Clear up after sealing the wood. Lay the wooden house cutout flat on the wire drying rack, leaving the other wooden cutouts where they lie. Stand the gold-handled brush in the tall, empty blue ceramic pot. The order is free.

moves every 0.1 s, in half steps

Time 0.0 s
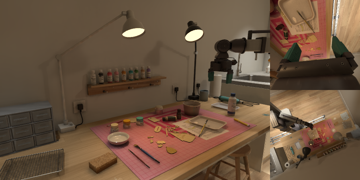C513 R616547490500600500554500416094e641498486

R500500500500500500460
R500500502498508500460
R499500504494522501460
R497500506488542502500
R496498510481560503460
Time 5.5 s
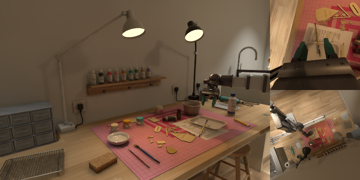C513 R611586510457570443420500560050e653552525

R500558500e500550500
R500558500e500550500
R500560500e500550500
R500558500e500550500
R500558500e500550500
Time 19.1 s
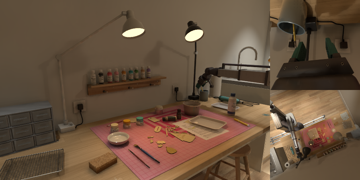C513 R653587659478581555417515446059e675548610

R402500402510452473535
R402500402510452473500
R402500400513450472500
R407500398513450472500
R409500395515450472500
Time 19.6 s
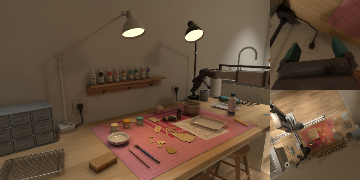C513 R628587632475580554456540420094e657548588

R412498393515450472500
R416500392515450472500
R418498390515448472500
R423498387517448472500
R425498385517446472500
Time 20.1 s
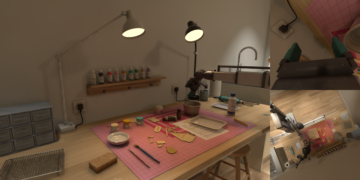C513 R609587605471579553503557418094e643548565

R428498381518446473500
R430498382518446473500
R434496380519446471500
R436496379521446471500
R439496375523444471500
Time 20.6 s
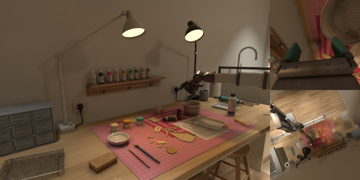C513 R594586579466578552547562437094e632548540

R443498374522444473500
R447498374522444473500
R449496373524444473500
R451494371526444474500
R453494371526444474500
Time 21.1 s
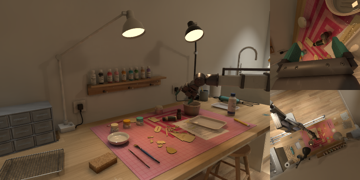C513 R581585545459575551583554486094e625548514

R458494370526444474500
R460494368528444474500
R464494367530444474500
R466494367530444476500
R471492364530444476500
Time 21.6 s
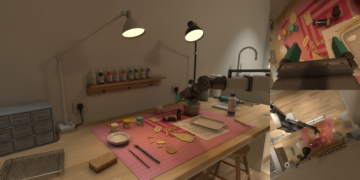C513 R572584513451572549587532538094e621548488

R475492364532444477500
R477492363534444477500
R480492369532446479500
R485494390527456484500
R491496418520468487500
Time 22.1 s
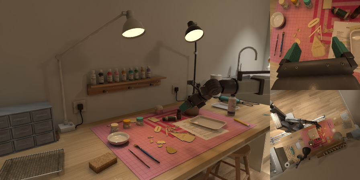C513 R568582485444569546567506574094e621548464

R495498455511482494500
hold
hold
R500500500
R500500500
R500502500
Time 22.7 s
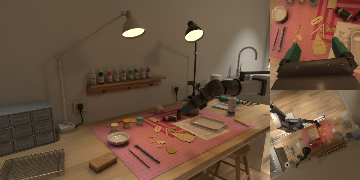C513 R568582479442568545561500579094e621548459

R500512502e500512502
R500528500e500526500
R500544500e500542500
R500556500e498550502
R500564500e495552503
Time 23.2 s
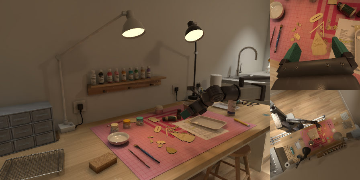C513 R568589479442568545561500579094e621555459

R500564500e495550503
R500562500e498550502
R500558500e500550500
R500558500e500550500
R500558500e500550500
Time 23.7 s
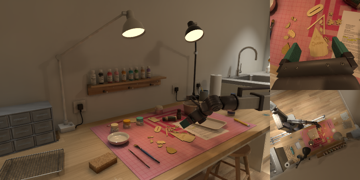C513 R568603479443570544561500579094e621568460

R500558500e500550500
R500558500e500550500
R500556500e500550500
R500550500e502550498
R500538500e503542496
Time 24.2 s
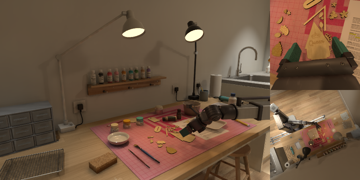C513 R568615479443569544561500579094e621580459

hold
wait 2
R500500500
hold
hold
R500504500498500498500
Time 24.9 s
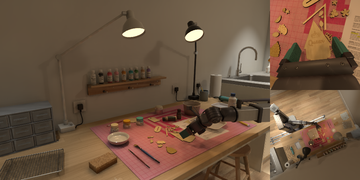C513 R568616479442568545561500579094e621583459

R500508500497500495500
R500512502495500491500
R500514502493500491500
R498514502491500491500
R498514500491500491500
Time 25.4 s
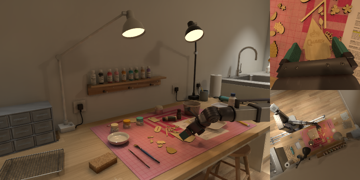C513 R568619479446573542561500579094e619583461

R498514500493498491500
R500514502491500491500
R500514502492500489500
R500512502
hold
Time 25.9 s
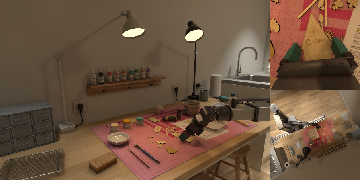C513 R568622479452579537561500579094e616583463

R500500500502500500500
hold
R500500500500500500500
hold
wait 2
R500500500500500500485
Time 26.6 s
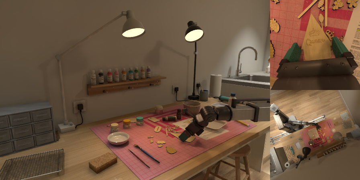C513 R568622479452579537561500579094e616583463

hold
hold
hold
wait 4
R500498500
R500486500e500486500
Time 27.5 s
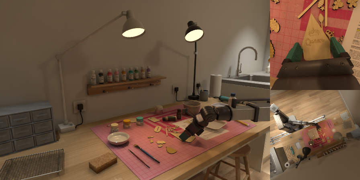C513 R568622479452579537561500579084e616583463

R500470500e500470500
R500452502e500458498
R500442500e502450498
R500440500e502448498
R500446500e500450500
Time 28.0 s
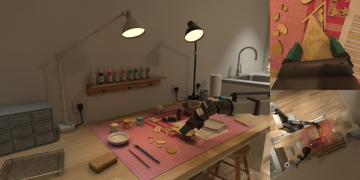C513 R568612479451579538561500579084e616573462

R500460500e498458502
hold
R500496500
hold
hold
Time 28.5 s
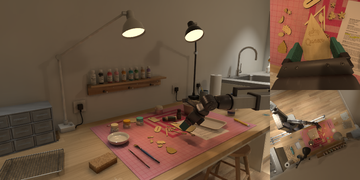C513 R568607480452579537561500579084e616568463

hold
B501500500
B505500500
B513500500
B522500500
B530500500
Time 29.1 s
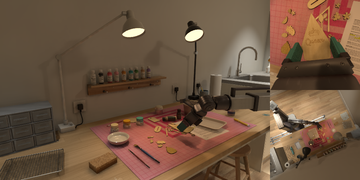C513 R562607476452579537561500579084e612568460

B538500500
B545500501
B552500501
B557500501
B563499500
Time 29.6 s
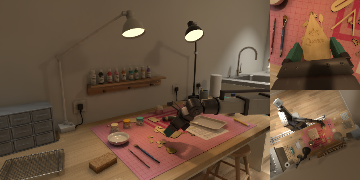C513 R541607462452579537561500579084e592568447

B567499500
B570500500
B572500501
B573500501
B575500501
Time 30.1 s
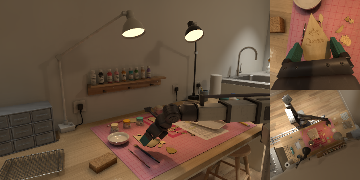C513 R512607444452579537561500579084e561568427

B574499501
B572499501
B569500500
B567500500
B562499500
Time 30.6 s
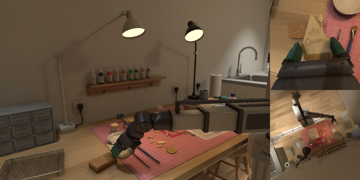C513 R478607422452579537561500580084e530568407

B558499501
B551500501
B544500500
B537499500
B529500500
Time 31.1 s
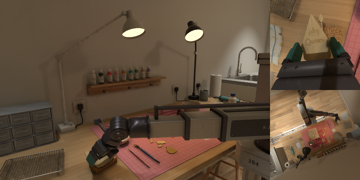C513 R458607409452579537561500580084e508568393

B521500500
B513500500
hold
hold
hold
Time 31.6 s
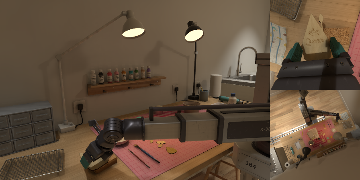C513 R455607406451579537560500580084e503568389

hold
hold
hold
R475500502500496500500
R446502506500492498500
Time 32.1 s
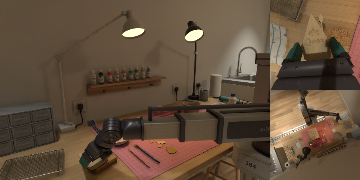C513 R452607406451579536559500581084e503568390

R407502512498486498500
R382502514498482498500
R368502518498480500500
R365500523498480500500
R364500527500480502500
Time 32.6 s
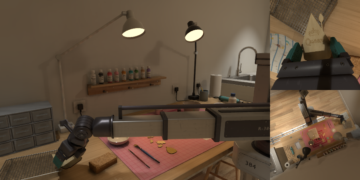C513 R427607409448580529548500588084e477568396

R366498528500480502500
R367496532500482502500
R373496533502482502500
R394496530501484504500
R421496524501488504500
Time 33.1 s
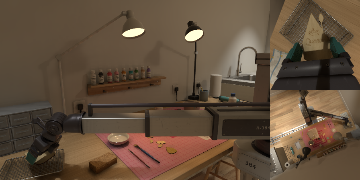C513 R394607417443580521534500594084e449568405

R457498514
R483498505
hold
hold
hold
R500506500
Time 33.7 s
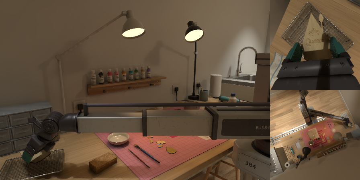C513 R391607418442579520532500595084e444568407

R500518500e500518500
R500536500e500534500
R500548500e500546500
R500548500e500548500
R500536500e500536500
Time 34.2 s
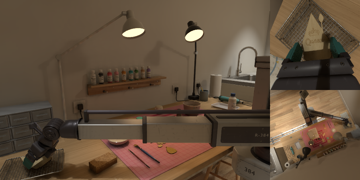C513 R391614418442579520532500595084e444576407

R500518500
hold
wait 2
R500500500500500500510
hold
hold
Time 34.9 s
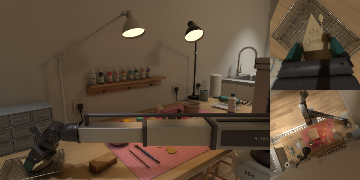C513 R391617418442579520532500595084e444578407

hold
hold
hold
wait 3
R500492500e500490500
R500476500e500476500
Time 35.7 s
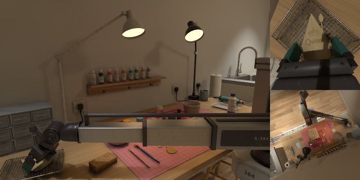C513 R391616418442579520532500595094e444578407

R500456500e502460500
R500442500e504450499
R500436500e506448499
R500438500e504450499
R500440500e502450500
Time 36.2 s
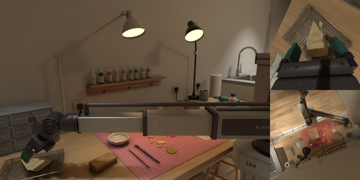C513 R391605418441578520532500595094e445567407

R500440500e502450500
R500442500e500450500
R500446500e498450502
R500458500e494454501
Re496472501
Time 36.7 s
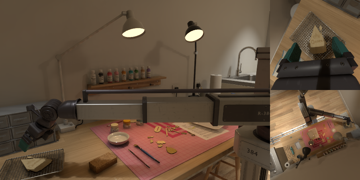C513 R391593418442579520532500595094e444554407

hold
R500502500
hold
hold
hold
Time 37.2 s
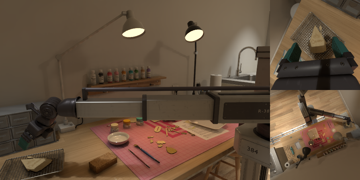C513 R391592418442579520532500595094e444553407

hold
hold
hold
hold
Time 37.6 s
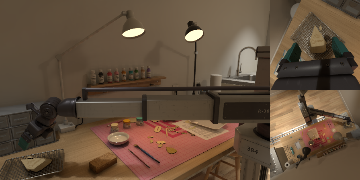C513 R391592418442579520532500595094e444553407

hold
hold
hold
hold
hold
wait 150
done
